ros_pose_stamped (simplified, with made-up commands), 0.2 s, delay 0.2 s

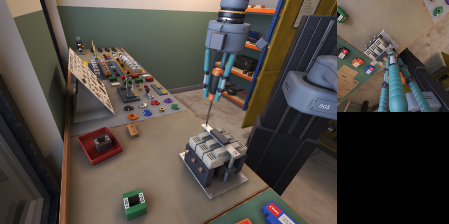R 245 -338 1121, -2 -3 -100, -64 -77 3, 28. Base. Camera 732 -283 1345, -78 -32 -54, -41 91 4
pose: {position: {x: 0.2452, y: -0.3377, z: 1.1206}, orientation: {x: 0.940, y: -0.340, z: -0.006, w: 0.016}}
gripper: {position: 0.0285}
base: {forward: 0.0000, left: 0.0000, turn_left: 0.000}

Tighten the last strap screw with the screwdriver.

pose: {position: {x: 0.2461, y: -0.3346, z: 1.1185}, orientation: {x: 0.683, y: -0.730, z: -0.007, w: 0.010}}
gripper: {position: 0.0190}
